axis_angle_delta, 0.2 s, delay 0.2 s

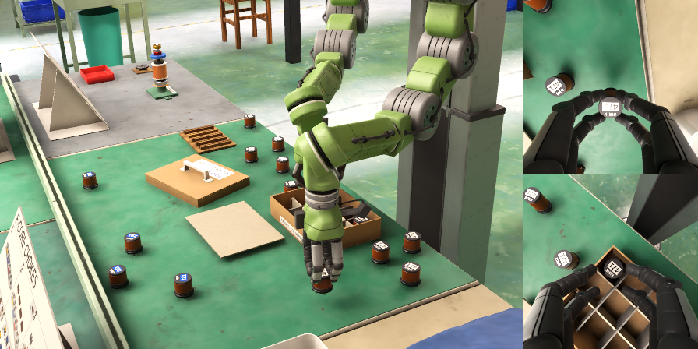R 289 40 76, -30 -29 -91, -69 72 0, 41, tips 19 -27 147, 18 29 147, -18 25 146, -18 -25 146. L 477 372 73, 0 0 -100, 28 96 0, 12, tips 19 13 146, 18 -14 146, -18 -14 146, -18 14 146. Base. Camera 999 1290 779, -37 -83 -43, -90 43 -5

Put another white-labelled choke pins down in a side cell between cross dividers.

right position: -0.7 -9.6 1.7; rotation: 0.43 -0.55 -0.71 14.5; gripper: 3.7; thumb: 0.0 0.1 -0.1; index: 0.0 -0.3 0.0; middle: 0.0 0.0 0.0; ring: 0.0 0.0 0.0
left position: -2.2 -7.8 3.6; rotation: -0.01 -0.02 1.00 3.6; gripper: 0.0; thumb: -0.1 -1.3 -0.6; index: 0.0 2.0 -0.9; middle: 0.0 1.9 -0.8; ring: 0.0 -1.8 -0.8
